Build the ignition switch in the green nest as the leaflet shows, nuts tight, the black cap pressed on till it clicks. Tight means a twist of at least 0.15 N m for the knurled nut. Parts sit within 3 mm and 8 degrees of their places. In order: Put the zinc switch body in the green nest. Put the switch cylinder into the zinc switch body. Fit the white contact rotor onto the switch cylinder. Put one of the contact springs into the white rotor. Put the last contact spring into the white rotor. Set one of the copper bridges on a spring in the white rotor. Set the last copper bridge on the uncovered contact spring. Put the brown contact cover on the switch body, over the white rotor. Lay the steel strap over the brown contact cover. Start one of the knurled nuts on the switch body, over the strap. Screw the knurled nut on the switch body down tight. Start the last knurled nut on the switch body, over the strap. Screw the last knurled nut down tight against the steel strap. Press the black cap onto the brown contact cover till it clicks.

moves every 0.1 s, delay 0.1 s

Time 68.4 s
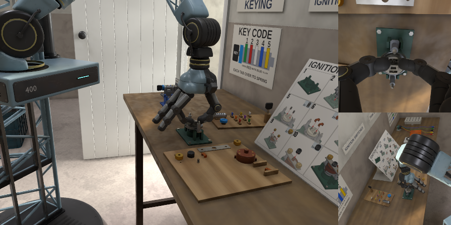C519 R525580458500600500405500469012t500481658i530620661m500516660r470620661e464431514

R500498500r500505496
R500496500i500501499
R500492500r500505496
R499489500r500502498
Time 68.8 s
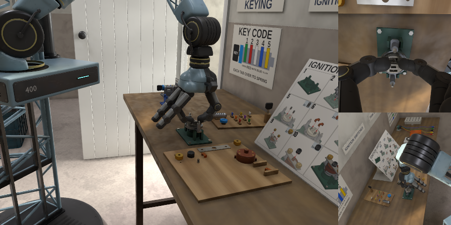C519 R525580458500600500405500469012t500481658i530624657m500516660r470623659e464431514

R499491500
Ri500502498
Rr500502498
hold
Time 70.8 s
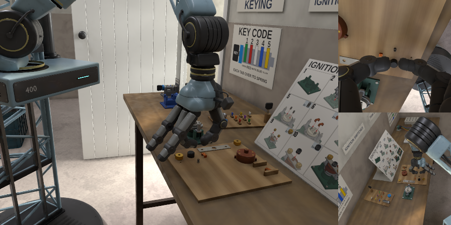C519 R524581415501600500414501450012t500481658i530623659m500516660r470623659e475431486

Re505506502
R500500500500500500500
hold
hold
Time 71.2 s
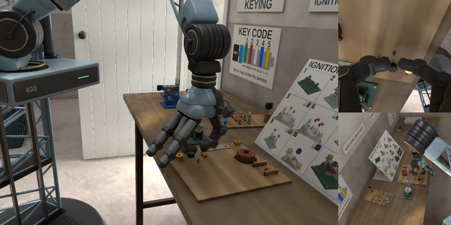C519 R524583414500600500414500449012t500481658i530623659m500516660r470623659e478435485

R500507500
R500513500
R500515500
R500512500
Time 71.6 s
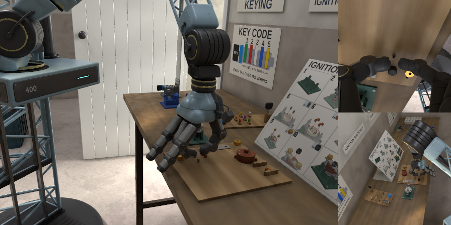C519 R524586414500600500414500449012t500481658i530623659m500516660r470623659e480436484

R500507500
R500502500
hold
hold
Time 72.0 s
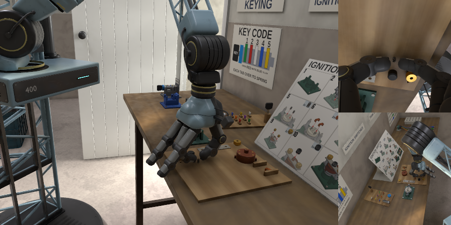C519 R524589414500600500414500449012t500481658i530623659m500516660r470623659e481438484

Rt500502500i500502498m500498499r500502498
Rt500505500m500494499
Rm500495500
Rt500504500m500495500
Rt500504500m500495500
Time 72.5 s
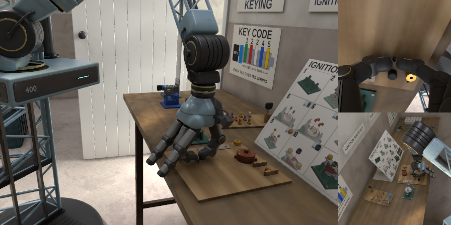C519 R524589414500600500414500449004t500485658i530622660m500512660r470622660e481438484

Rt500504500m500495500
Rt500504500
Rt500500499m500498499
Rt500501498i500499500m500496497r500499500
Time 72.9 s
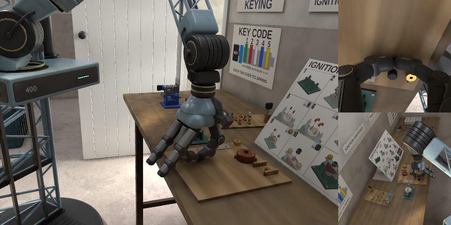C519 R524589414500600500414500449000t500487659i530622660m500509661r470622660e481438484

Ri500496503r500497503
Rt500503498i500495504m500495497r500496504
R500498500i500498502r500497502
R500489500
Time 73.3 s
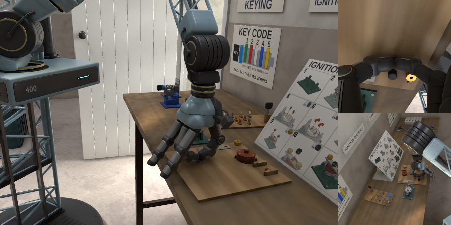C519 R524589414500600500414500449000t500486658i530614666m500509660r470618663e481438484

R500477502i500501499r500498502
R499464509500502500500
R499459519500504500500
R499465533500506500500i500497502
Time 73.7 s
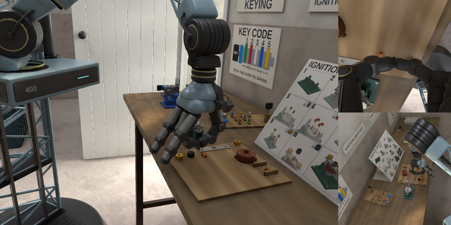C519 R524578417501600500413501451000t500486658i530614666m500509660r470613667e476433486

R498476545500506501500
R497488552500506501500i500496503r500499501e477492538
R497495554500506501500
R497499554500506500500
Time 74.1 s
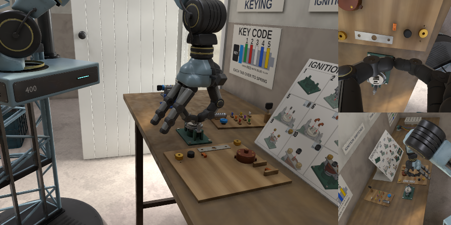C519 R524569436501600500409501459000t500486658i530611668m500509660r470614666e465426500

R498500554500506500500
R497504551500506500500
R497510544500505501500i500501499r500501499
R499517529500503500500
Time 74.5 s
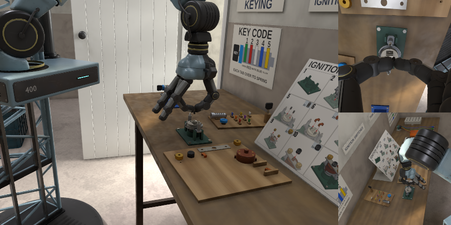C519 R523570458500600500406500467000t500486658i530610669m500509660r470613667e457425514

R500519515
R499514505501500500500i500498501r500499501
Rr500497502
hold
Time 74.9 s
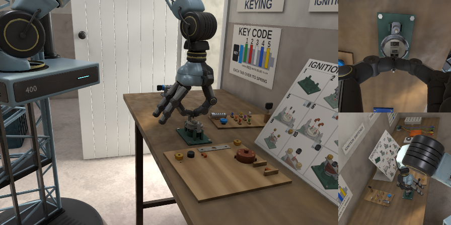C519 R523576464500600500405500469000t500486658i530610668m500509660r470614666e458428519

Ri500497502r500500499
R500500500r500499500
R500503500r500497501
R499506499r500494503
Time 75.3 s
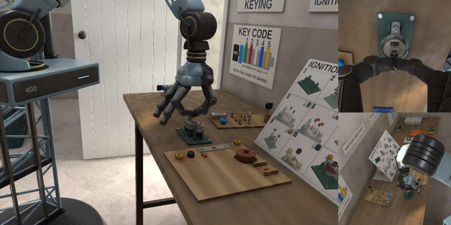C519 R523576464500600500405500469000t500486658i530607670m500509660r470611668e458428518

R499505499
hold
hold
hold
R500501499
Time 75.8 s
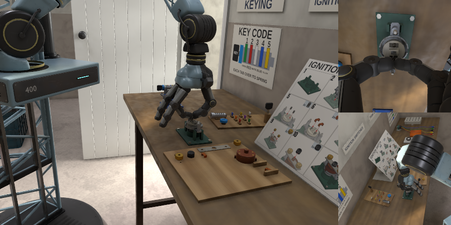C519 R523578464500600500405500469000t500486658i530606671m500509660r470605670e459429518

R500502499
R500503500e502503503
R500503500e502503504
R500503500
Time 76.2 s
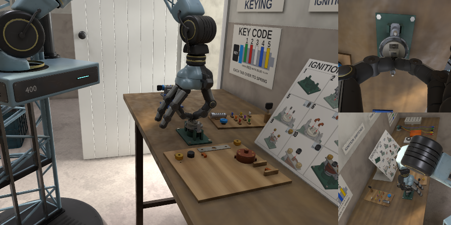C519 R523579464500600500405500469000t500486658i530606671m500509660r470605670e460429518

R499503499
R500500500
R500499500
hold
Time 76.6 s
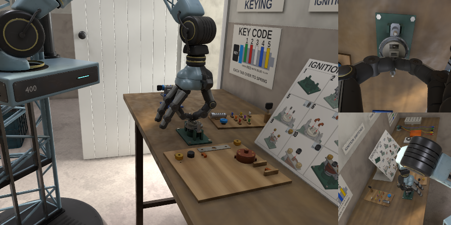C519 R523579464500600500405501469000t500486658i530606671m500509660r470605670e460430519

hold
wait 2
R499497500
R499494500
hold
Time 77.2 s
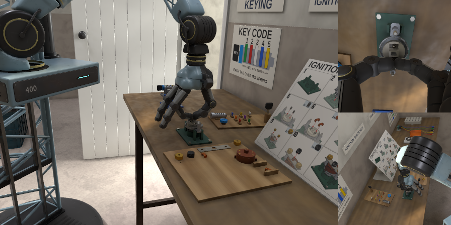C519 R523578464500600500405500469000t500486658i530606671m500509660r470605670e460430519

hold
hold
R500501500
R500502500
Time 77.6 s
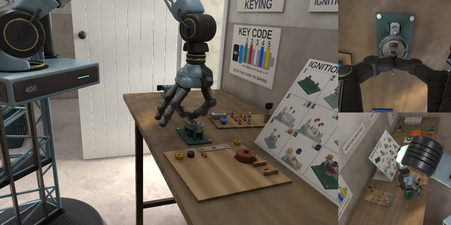C519 R523578464500600500405500469000t500486658i530606671m500509660r470605670e459429519

hold
R500501499
hold
R500500500
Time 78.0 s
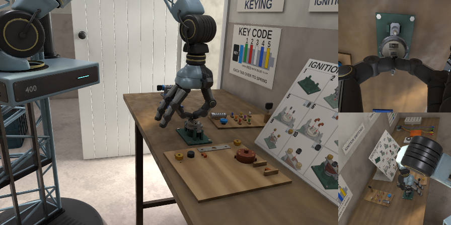C519 R523578464500600500405500469000t500486658i530606671m500509660r470605670e460429518

hold
R500501500
R500503499
R500504500
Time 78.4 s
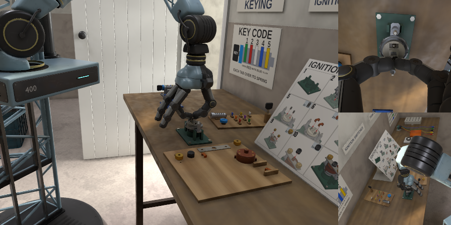C519 R523579464500600500405500469000t500486658i530606671m500509660r470605670e460429518

R500503500
R500500500
hold
hold
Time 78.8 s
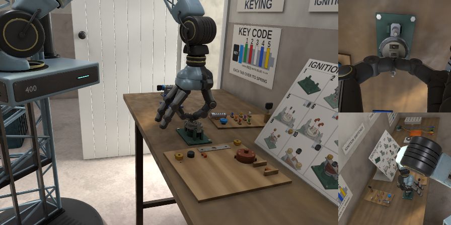C519 R523579464500600500405500469000t500487658i530606671m500509660r470605670e460430518

hold
hold
hold
R500497500
R500494500
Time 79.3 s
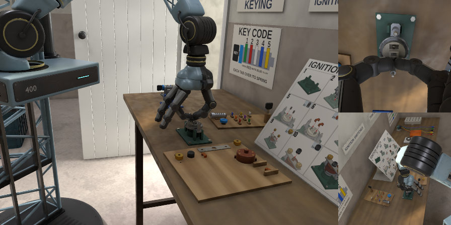C519 R523579464500600500405500469000t500487658i530606671m500509660r470605670e460430518

hold
R500498500
hold
hold
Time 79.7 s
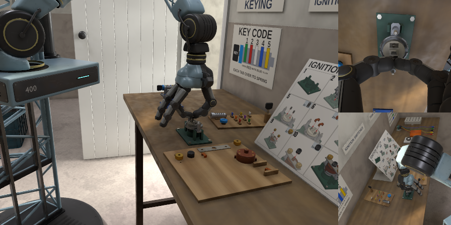C519 R523578464500600500405500469000t500486658i530606671m500509660r470605670e459429518

R499501500
R499502500
hold
hold
hold
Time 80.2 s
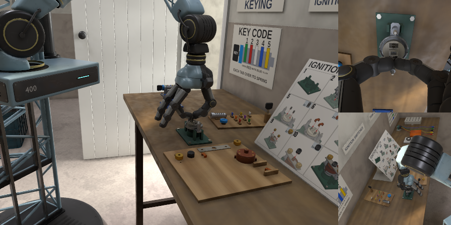C519 R523578464500600500405500469000t500486658i530606671m500509660r470605670e460429518

R500501500
hold
R500502500
R500503499
R500503499
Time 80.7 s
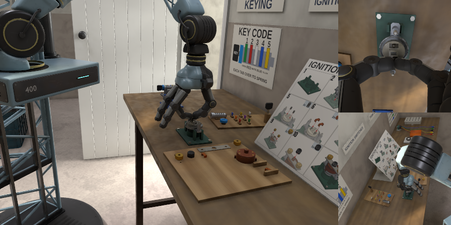C519 R523579464500600500405500469000t500486658i530606671m500509660r470605670e460429518

R500503500
R500500500
hold
hold
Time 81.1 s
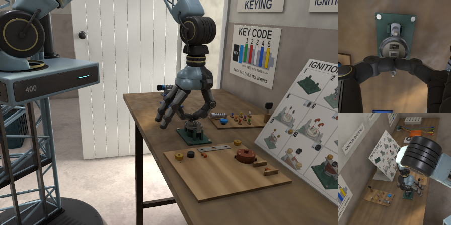C519 R523579464500600500405500469000t500487658i530606671m500509660r470605670e460430518

hold
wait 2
R500497500
R500494500
hold
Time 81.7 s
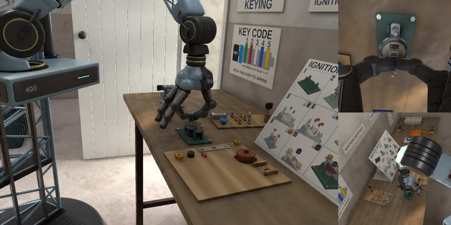C519 R523579464500600500405500469000t500486658i530606671m500509660r470605670e460429518

R500498500
hold
hold
R499501500
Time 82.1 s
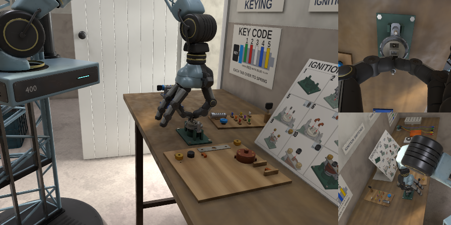C519 R523578464500600500405500469000t500486658i530606671m500509660r470605670e459429518

R499502500
hold
hold
R500500500
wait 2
R500501500
R500502500
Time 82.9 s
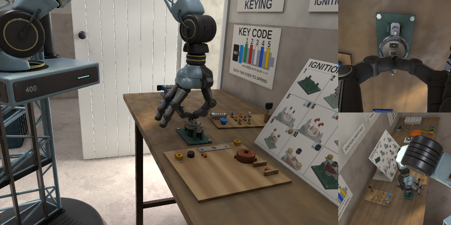C519 R523578464500600500405500469000t500486658i530606671m500509660r470605670e460429518

R500502500
R500502499
R500503499
R500503500
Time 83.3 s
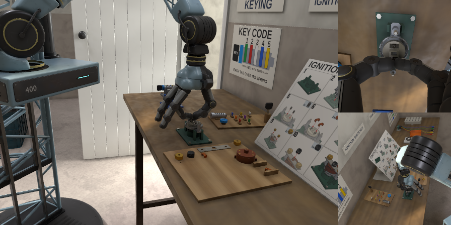C519 R523579464500600500405500469000t500486658i530606671m500509660r470605670e460429518

R500500500
hold
hold
hold
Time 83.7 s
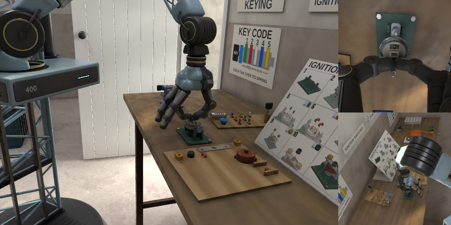C519 R523579464500600500405500469000t500486658i530606671m500509660r470605670e460430518

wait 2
Rt500502499m500496498
R500499500t500501500m500499500
Rt500499500m500501500
hold
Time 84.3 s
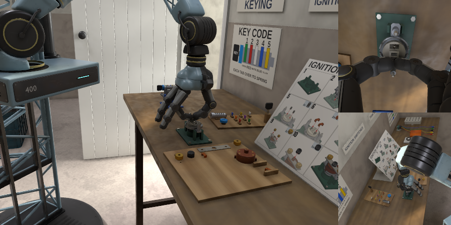C519 R523579464500600500405500469000t500486658i530606671m500509660r470605670e460430518

Rt500498500i500502499m500503500r500502499
Rt500495500i500510493m500506500r500510494
Rt500495500i500513490m500507500r500512492
Rt500497500i500513491r500512492
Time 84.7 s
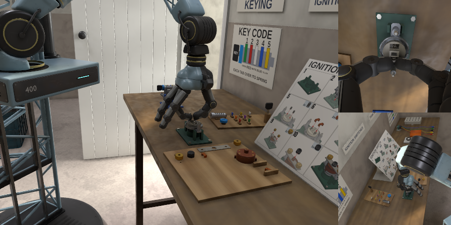C519 R523579464500600500405500469004t500485658i530609669m500511660r470608669e460430518

Ri500510492r500510493
Rr500508494
Ri500504497
R500498499i500502498r500502498
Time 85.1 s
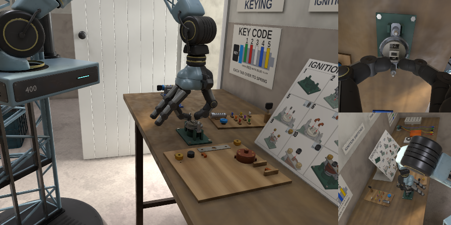C519 R523579464500600500405500469012t500482658i530622659m500517660r470623659e460430518

R500496499
R499492500
R499489501r500503497
R500491501
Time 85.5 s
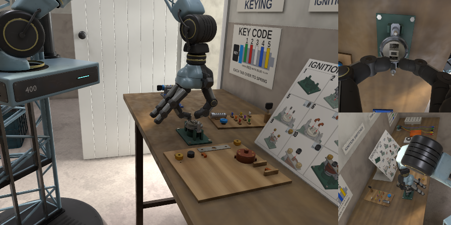C519 R523578464500600500405500469012t500481658i530624657m500517660r470622659e459429518

hold
R500500499
Rr500504496
hold
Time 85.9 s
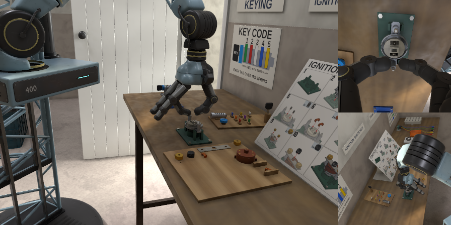C519 R523575464500600500405500469012t500481658i530624657m500517660r470622659e458428518

hold
R502486497500500498500t500498500m500502500
R505472493500500495500
R512467483499500490500
R519472475499499486500
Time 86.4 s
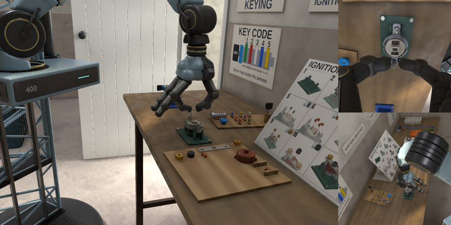C519 R524572463502600500405502469013t500481658i530624657m500517660r470622659e454424516

R524478471498499483500
R523484470497499482500
R522489471497499483500
R522492471496499484500e498488467
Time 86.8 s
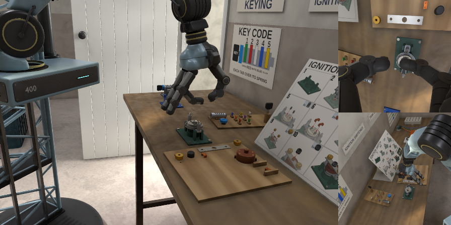C519 R533560451526597497408523467016t500480658i530624657m500519660r470622659e448415505

R524495468496500488500e507497476
R528499465496500493500e519507483
R533504461497499498500e531518490
R534509460498499502500
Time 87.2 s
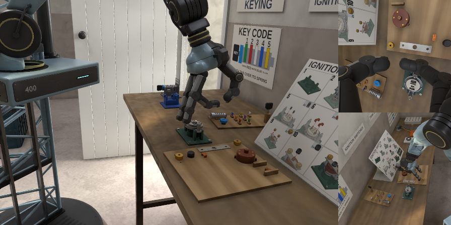C519 R542557439541591492413536465016t500480658i530624657m500519660r470622659e451413494

R533514463499499508500e546534496
R532517465501499513500e548537487
R529520467502500516500e547538476
R526523469503500518500e545539467
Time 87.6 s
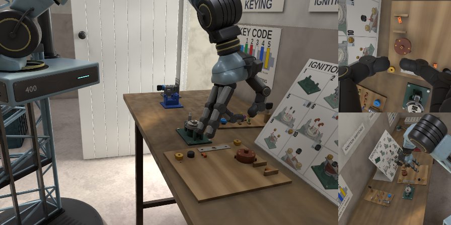C519 R557563421531595492411526463016t500480658i530624657m500519660r470622659e469427490

R523527473504499517500e543543467
R520532476504499515500
R514532484504499511500
R507528492502499507500
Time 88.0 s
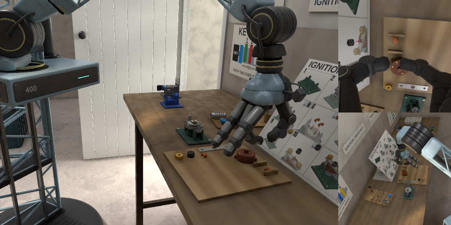C519 R566574409507600497407505463016t500480658i530624657m500519660r470622659e488446477

R501519497501500503500
R500509500
hold
hold
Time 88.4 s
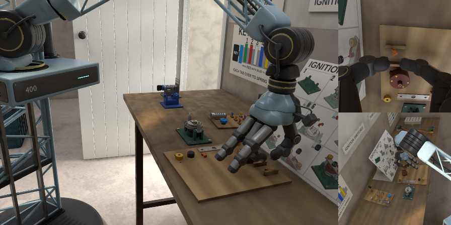C519 R567583407500600500407500463016t500480658i530624657m500519660r470622659e494455473

hold
R500507500
R499514500
R499517499
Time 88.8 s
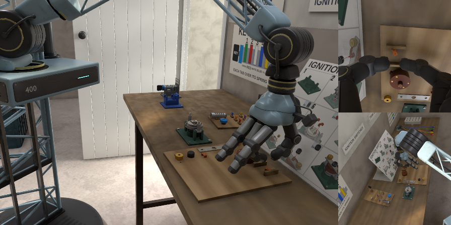C519 R567584407500600500407500463016t500480658i530624657m500519660r470622659e494455473

R499513499500501500500
R500507500
hold
hold
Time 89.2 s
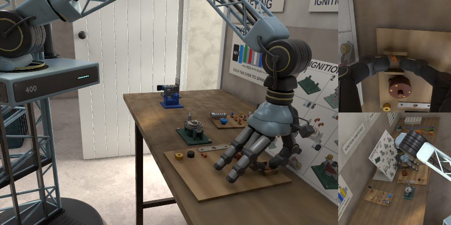C519 R567589406500600500407500464016t500480658i530624657m500519660r470622659e496458472

hold
Rt500504500m500496500r500503498
Rt500506500m500495500
Rm500495500
Rt500504500m500495500
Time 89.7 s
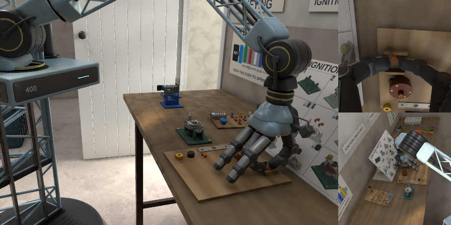C519 R567589407500600500407500464013t500481658i530624657m500517660r470623658e496458472

Rt500504500m500495500
Rm500495500
Rt500504500m500495500
Rt500500499m500498499
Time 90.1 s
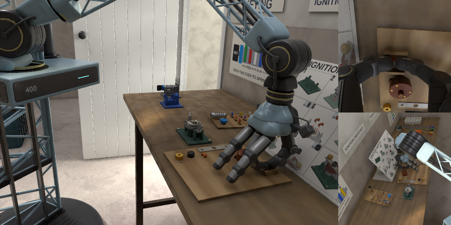C519 R567589407500600500407500464001t500486658i530624657m500511661r470625657e496458472

Rt500501498i500496504m500496497r500496504
Ri500494505r500493506
Rt500503498i500493506m500495497r500493506
Ri500492506m500496498r500494505
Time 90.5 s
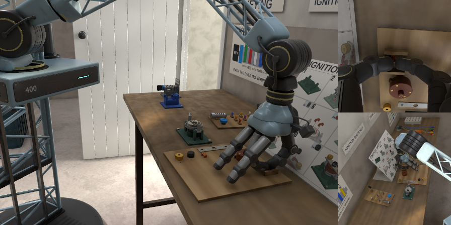C519 R567589407500600500407500464001t500486658i530622659m500510660r470622659e496458472

Ri500492506r500494505
Ri500492505r500494504
Ri500494504r500497502
R499495500
